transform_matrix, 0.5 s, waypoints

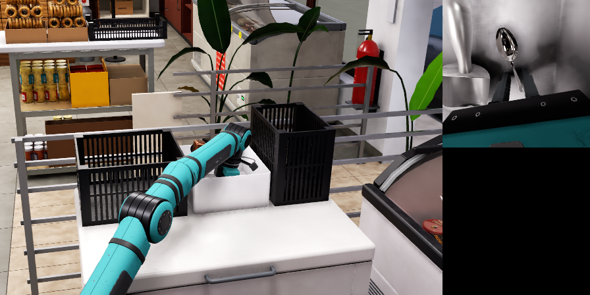R 1073 81 798, -14 14 -98, -71 -71 0, 24. Camera -586 -835 1756, 81 45 -38, 50 -87 3
matrix: 0.693 -0.707 -0.139 1.073 -0.693 -0.707 0.140 0.081 -0.197 -0.001 -0.980 0.798; gripper: 0.024

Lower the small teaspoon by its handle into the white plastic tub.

matrix: 0.697 -0.702 -0.143 1.059 -0.688 -0.712 0.142 0.084 -0.202 -0.001 -0.979 0.868
